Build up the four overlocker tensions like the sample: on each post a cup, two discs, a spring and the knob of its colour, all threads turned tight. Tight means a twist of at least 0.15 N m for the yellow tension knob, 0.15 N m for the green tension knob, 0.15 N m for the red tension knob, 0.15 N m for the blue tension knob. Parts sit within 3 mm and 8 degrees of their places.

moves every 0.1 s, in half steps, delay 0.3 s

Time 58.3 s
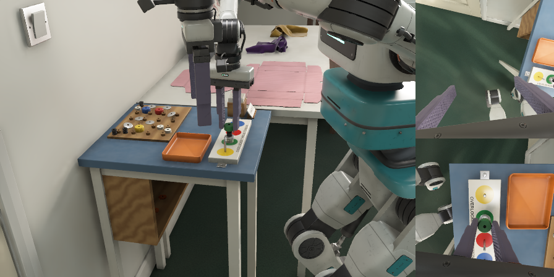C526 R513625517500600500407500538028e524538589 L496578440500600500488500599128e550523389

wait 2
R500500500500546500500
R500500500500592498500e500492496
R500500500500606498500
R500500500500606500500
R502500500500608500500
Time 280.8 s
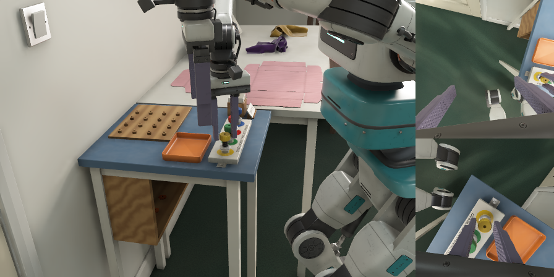C526 R509625502500600500402500481038e519529571 L496578440500600500488500599128e550523389

R500500500500414500500
R500498500500396502500
R500500500500394500500
R500500500500392500500
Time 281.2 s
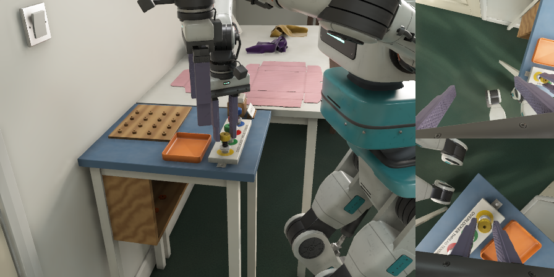C526 R509625502500600500409500458035e519529571 L496578440500600500488500599128e550523389

R500500500500392500500
R500500502500392500500e500506504
R500500500500394500500
R500500500500394500500
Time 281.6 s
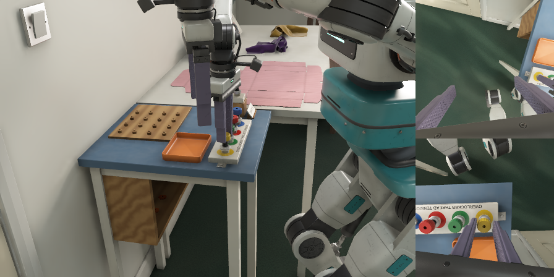C526 R509625502500600500469500405035e518533572 L496578440500600500488500599128e550523389

R500500500500392500500
R500500500500392500500
R500500500500392500500
R500502500500392500500e500504504
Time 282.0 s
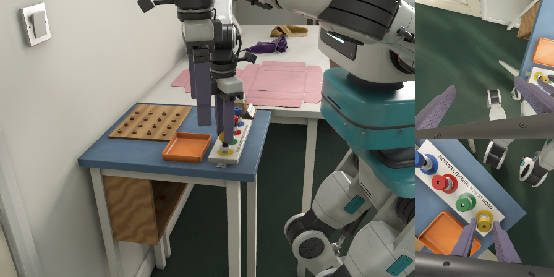C526 R509625502500600500548500412035e518535573 L496578440500600500488500599128e550523389

R500500500500394500500
R500500500500394500500
R500500500500392500500
R500500500500392500500
